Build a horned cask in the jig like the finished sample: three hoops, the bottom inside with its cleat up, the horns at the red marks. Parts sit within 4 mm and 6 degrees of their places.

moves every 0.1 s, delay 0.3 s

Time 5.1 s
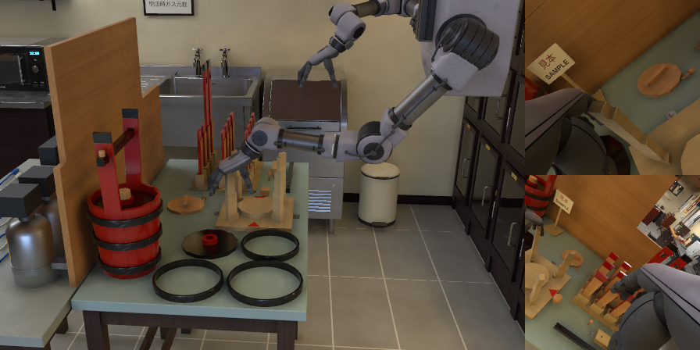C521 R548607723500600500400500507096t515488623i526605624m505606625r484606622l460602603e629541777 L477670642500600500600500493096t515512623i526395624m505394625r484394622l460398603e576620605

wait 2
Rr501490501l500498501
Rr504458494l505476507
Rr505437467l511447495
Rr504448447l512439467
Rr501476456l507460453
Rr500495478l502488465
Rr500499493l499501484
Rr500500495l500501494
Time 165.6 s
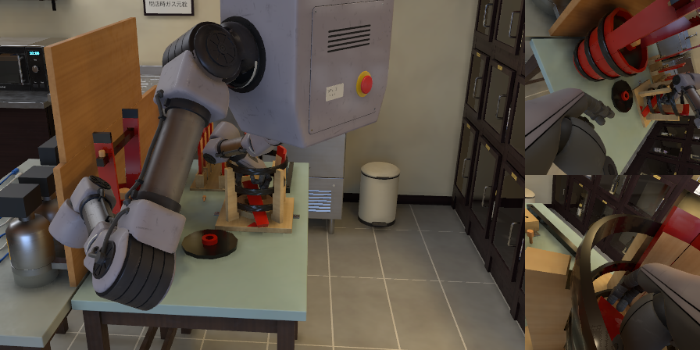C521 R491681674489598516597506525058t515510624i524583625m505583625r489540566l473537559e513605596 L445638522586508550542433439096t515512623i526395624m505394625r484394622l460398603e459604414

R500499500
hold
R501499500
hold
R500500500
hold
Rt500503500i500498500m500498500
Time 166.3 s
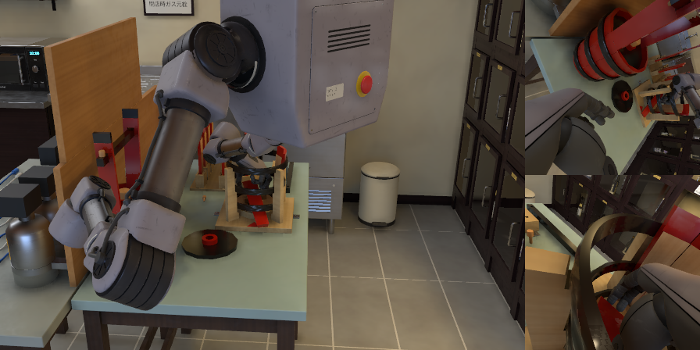C521 R491680674489598516597506525058t515510624i524583625m505583625r489540566l473537559e514605595 L445638522586508550542433439096t515512623i526395624m505394625r484394622l460398603e459604414

Rt500507500i500495500m500495500
Rt500506500m500495500
Rt500505500i500495500m500495500
Rt500504500i500495500m500495500
Ri500495500m500495500
Rt500504500i500495500m500495500
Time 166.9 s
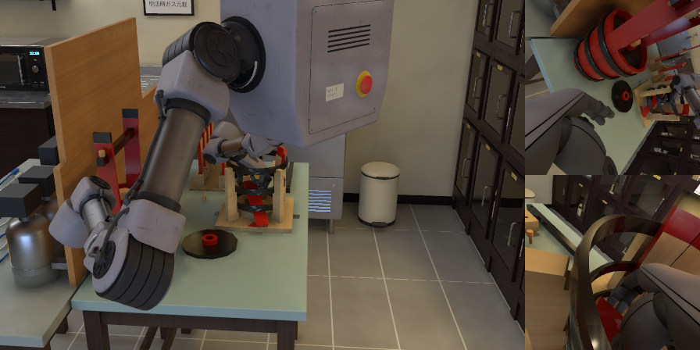C521 R491680674489598516597506525048t515515624i523579625m505579625r489540566l473537559e514605595 L445638522586508550542433439096t515512623i526395624m505394625r484394622l460398603e459604414

Ri500498500m500498500
Rt501515498i500494499m500494498r500501498l500500498
Rt502526494i499489498m500489496r500500497
Rt502529492i499487497m500487495l500500497
Rt503530491i499484496m500485495r500500497
Rt503528492m500484495r500500497l500500498
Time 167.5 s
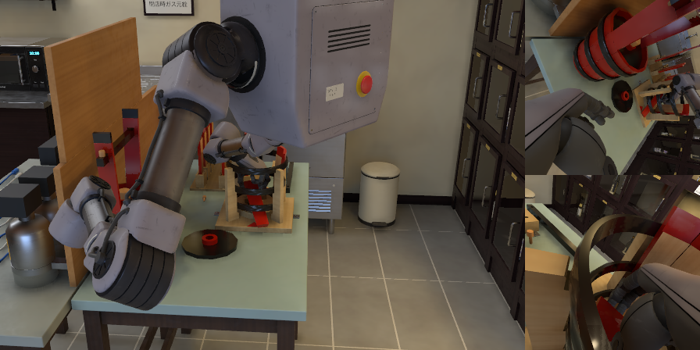C521 R491680674489598516597506525041t515518625i523574625m505574625r489540565l473537558e514605595 L445638522586508550542433439096t515512623i526395624m505394625r484394622l460398603e459604414

Rl500500498
Rr500500497l500500498
hold
R500498500502500501500i499485497r500501497l500501498
R500495500503500502500
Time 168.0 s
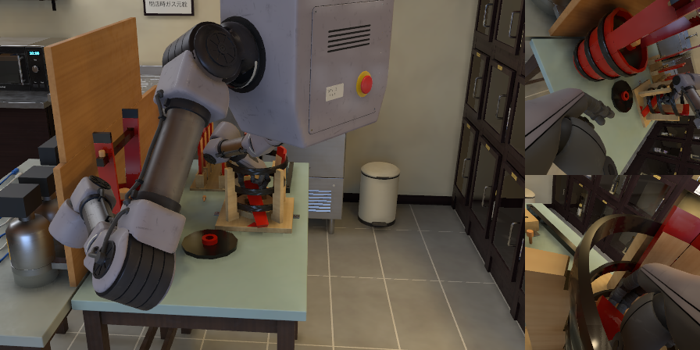C521 R491680674489598516597506525039t515520624i523573625m505574625r489540561l473537555e514605595 L445638522586508550542433439096t515512623i526395624m505394625r484394622l460398603e459604414

R500494499504500502500
R501494500504499502500r500501498l500501498
R501495500504499502500
R501494500504500502500
R500494500504500503500
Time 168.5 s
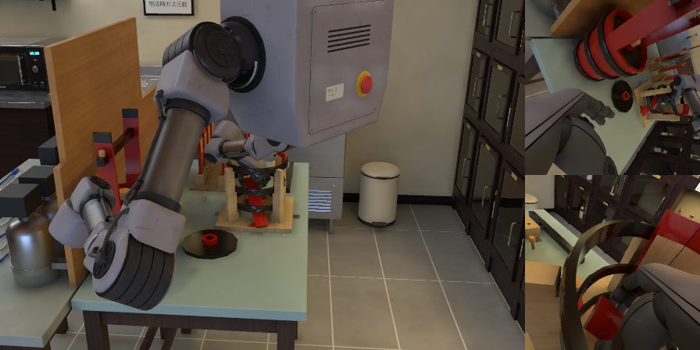C521 R491678674487597521596508526039t515520624i523573625m505574625r488541557l473538553e516609593 L445638522586508550542433439096t515512623i526395624m505394625r484394622l460398603e459604414

R500494500504499503500
R501495500504499502500
R500494500504500502500
R500494500504500502500
R500494500504499502500
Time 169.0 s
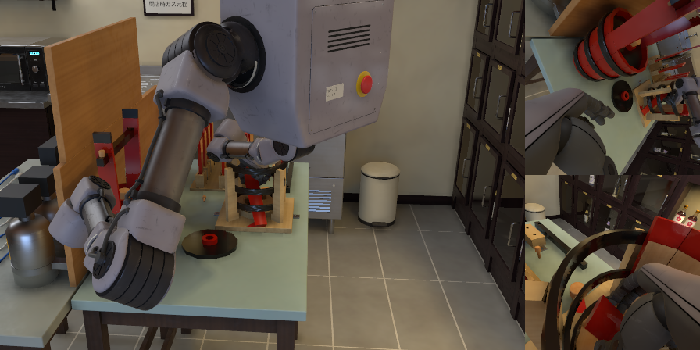C521 R491675675482594528596510528039t515520624i523573625m505574625r488542556l472539551e521613588 L445638522586508550542433439096t515512623i526395624m505394625r484394622l460398603e459604414

R500494500505499502500
R500493500506500501500
R500493500506500501500
R499493500505500502500
R500493500505500502500
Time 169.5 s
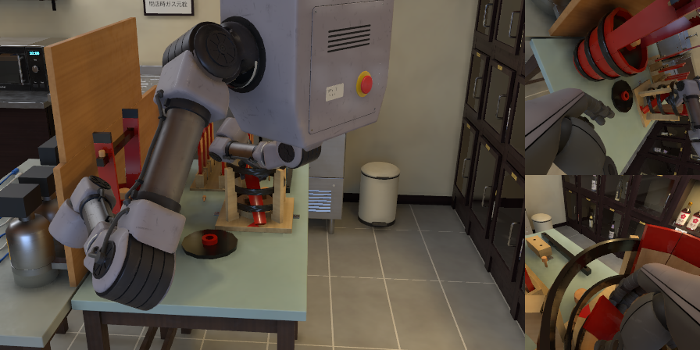C521 R491671675478591536595511529039t515520624i523573625m505574625r488542556l472539551e524616585 L445638522586508550542433439096t515512623i526395624m505394625r484394622l460398603e459604414

R500493499506500501500
R500493499506500501500
R500492499506500502500
R501491498507500502500
R501491498507500501500
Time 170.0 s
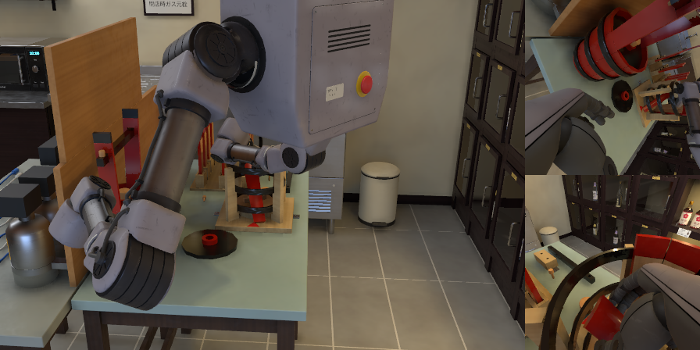C521 R491667675476586545595510531038t515520624i523573625m505574625r488542556l472539551e527619581 L445638522586508550542433439096t515512623i526395624m505394625r484394622l460398603e459604414

R501491498506500501500
R501490499506500502500
R502490498507500502500
R501490498507500502500
R501489498507500502500
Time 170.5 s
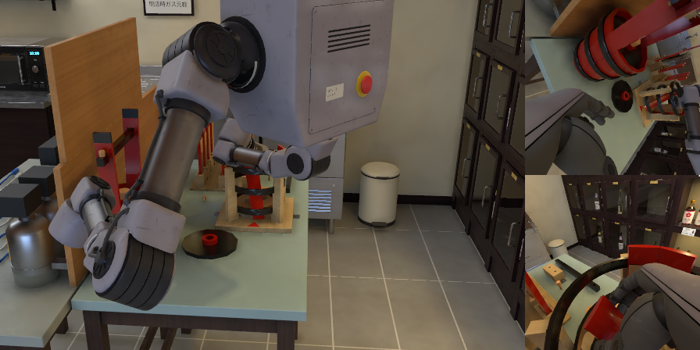C521 R491662675473579555594510532038t515520624i523573625m505574625r488542556l472539551e529621577 L445638522586508550542433439096t515512623i526395624m505394625r484394622l460398603e459604414

R501487498507500501500
R501485497507500501500
R501484498507500502500
R502484499507500502500
R502485500507499502500
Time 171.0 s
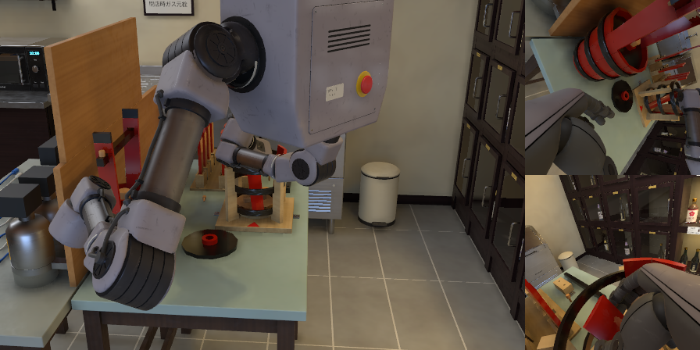C521 R492655674471571564594508533038t515520624i523573625m505574625r488542556l472539551e532623572 L445638522586508550542433439096t515512623i526395624m505394625r484394622l460398603e459604414

R500487501507498502500
R500488503507497502500
R500489504506496502500
R500490504505496501500
R500494502
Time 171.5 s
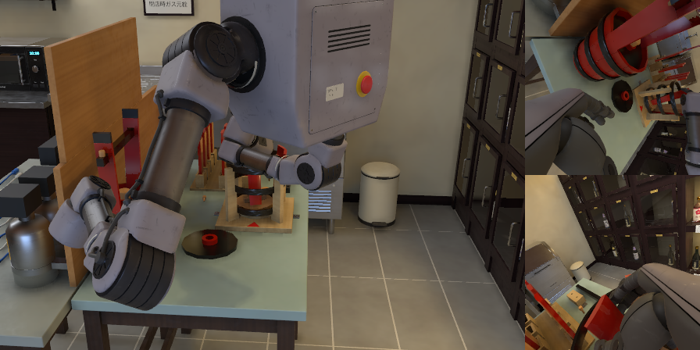C521 R492647674467560572593508536038t515520624i523572625m505574625r488542556l472539551e535625569 L445638522586508550542433439096t515512623i526395624m505394625r484394622l460398603e459604414

R500498500501499500500
R500500500
hold
Rt502525494i499489498m500487497r500501500l500501500
Rt502524494
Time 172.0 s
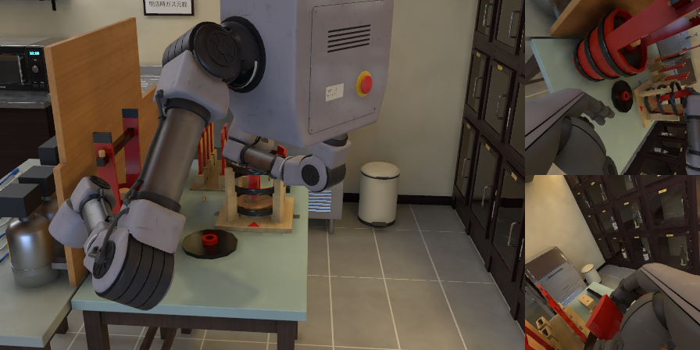C521 R492643675463556574591507541037t515520624i523572625m505574625r488542556l472539551e538626568 L445638522586508550542433439096t515512623i526395624m505394625r484394622l460398603e459604414

R499497501t502519495i500492498m500489497
R499492502t502519496
R497490505500498499500
R495494509500496498500
R494498513499495498500
R494500513499495498500
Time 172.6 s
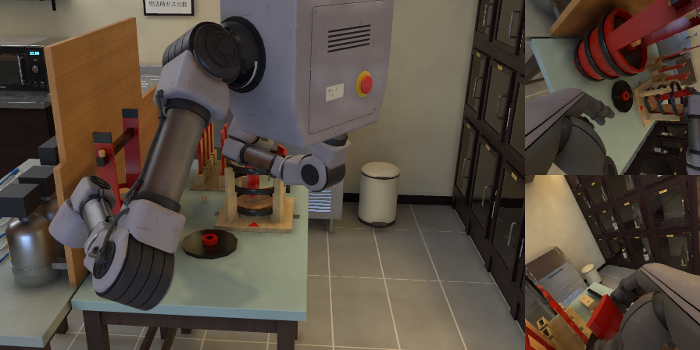C521 R492642676463556574591507541037t515520624i523572625m505574625r488543556l472540551e538625568 L445638522586508550542433439096t515512623i526395624m505394625r484394622l460398603e459604414

R493499513499495497500
R493500512499494497500
R495502511499495498500
R497506507
R498510504t500519496i500496500m500486497
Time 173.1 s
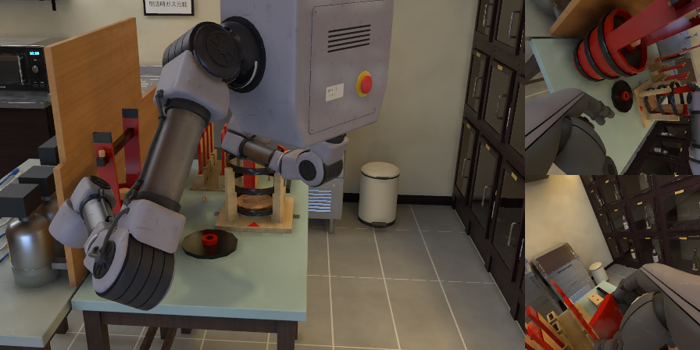C521 R488640682459558570587503549036t516521624i523570624m505574625r488543556l472540551e536624574 L445638522586508550542433439096t515512623i526395624m505394625r484394622l460398603e459604414

R498512502
R499509501
Rt500520495i500495499m500486496
Rt500523493i500494498m500484495
Rt501525492i500493498m500483494
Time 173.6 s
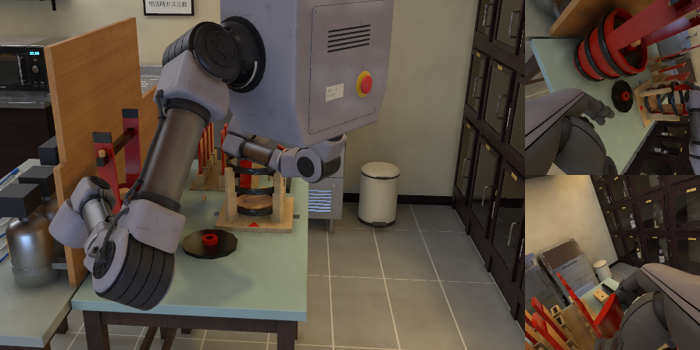C521 R486644686457559568585502553033t516523624i522568625m505574626r488543556l472540551e536623577 L445638522586508550542433439096t515512623i526395624m505394625r484394622l460398603e459604414

R500504499t501527491i500493498m500482494
R500503499t501526492i500494499
R500499499i500494499
R501494499500500500500
R502494495
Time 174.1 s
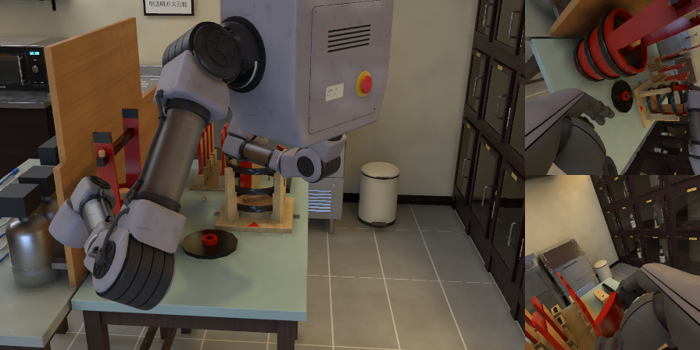C521 R486644686457559568585502553031t516524624i522566624m505573625r488543556l472540551e536623577 L445638522586508550542433439096t515512623i526395624m505394625r484394622l460398603e459604414

R504496491t500519495i500498500m500486496
R505500488t500518495
R505501488i500498500
R505501488
R505501489
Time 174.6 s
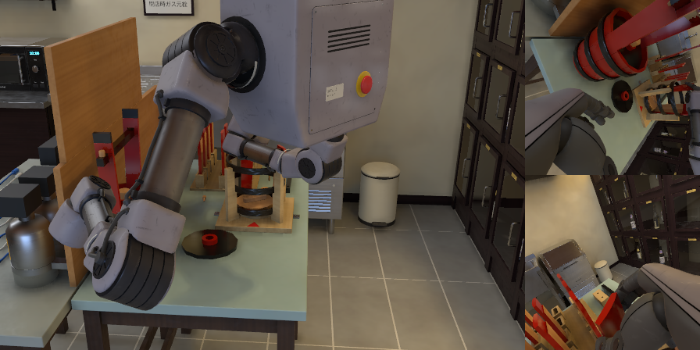C521 R487642684457559568585502553031t515523624i522566624m505573625r488543556l472540551e537624575 L445638522586508550542433439096t515512623i526395624m505394625r484394622l460398603e459604414

R503501493
hold
R500500500
hold
hold
